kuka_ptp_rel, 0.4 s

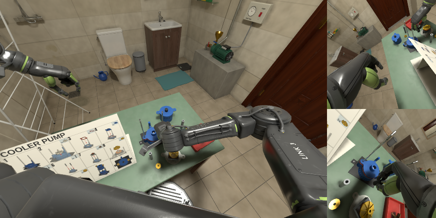R joints 75 11 -106 118 29 -80 80, 352 75 126, 9 -9 -99, 81 58 2, 9, tips 15 33 124, 24 56 125, 6 58 125, -10 42 56, -22 42 51. L joints 127 95 -110 93 114 -80 -44, 384 482 337, 0 0 -100, -72 70 -1, 17, tips 15 -24 124, 15 -70 125, 7 -43 74, -10 -41 67, -21 -39 60. Torso joints 458. Base. Head 11 50. Camera 97 18 663, 63 12 -77, 19 -98 0

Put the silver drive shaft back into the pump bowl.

R: PTP_REL {A1 0.66, A2 -6.92, A3 3.25, A4 -11.91, A5 4.34, A6 3.47, A7 -4.71}
R: GRIP(0.0)
R: SET_thumb({thumb_x 0.0, thumb_y 1.3, thumb_z -0.5})
R: SET_ring({ring_x -0.1, ring_y 1.3, ring_z -0.3})
L: PTP_REL {A1 0.13, A2 -0.07, A3 0.16, A4 0.15, A5 -0.07, A6 -0.17, A7 0.30}
L: GRIP(17.2)
SET_torso({t1 -1.3})
